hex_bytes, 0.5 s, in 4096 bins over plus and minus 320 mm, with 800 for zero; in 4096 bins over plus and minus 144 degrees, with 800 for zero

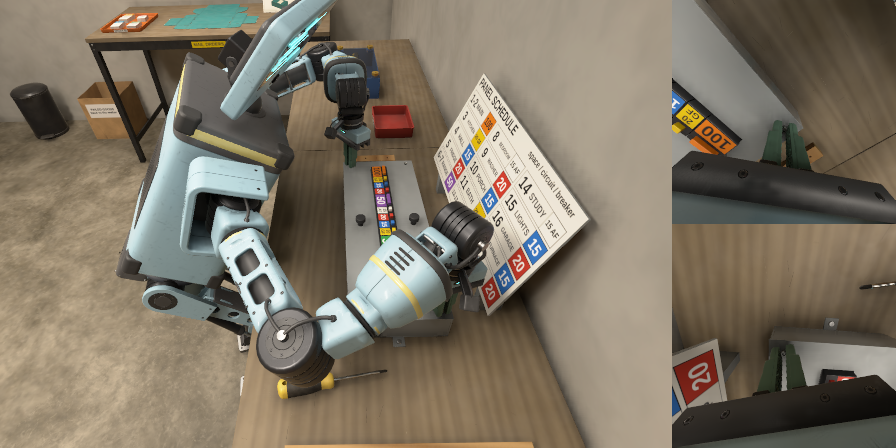R 188 629 437, 2 100 1, -95 2 -30, 8. L 26 630 941, -1 100 1, -62 -1 79, 8. Base. Camera 1565, -2 68 73, 100 2 0

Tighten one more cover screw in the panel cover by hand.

8057FF7FA800803AF6FFF800800800801803B53FFF800800800
